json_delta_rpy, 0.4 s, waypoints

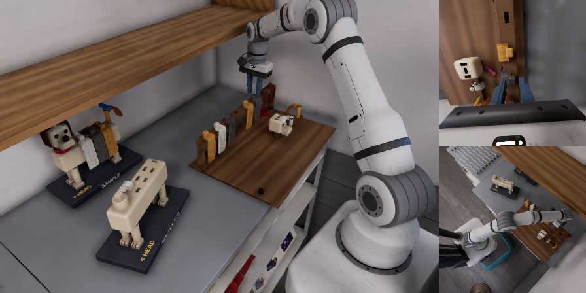R 657 -275 157, 3 1 -100, 99 17 4, 26. Base. Camera -21 564 699, 58 -56 -60, -71 -71 -2

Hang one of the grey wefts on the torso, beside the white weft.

{"arm": {"position": {"x": 0.2, "y": 0.0, "z": -11.3}, "rotation": {"roll": -0.1, "pitch": -0.1, "yaw": 0.5}}, "base": {"forward": -0.3, "left": 0.0, "turn_left": 0.0}}
